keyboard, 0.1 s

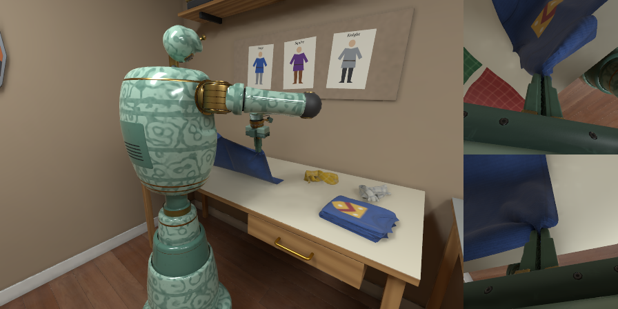R 131 294 1062, 9 99 11, 75 0 -66, 3. L -146 220 1289, 10 99 10, -16 12 -98, 3. Base. Camera 1320, 0 29 96, 100 1 0

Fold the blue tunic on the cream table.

R> a1 r16 i1 l1 x2 L> d1 r15 i1 l1 x2
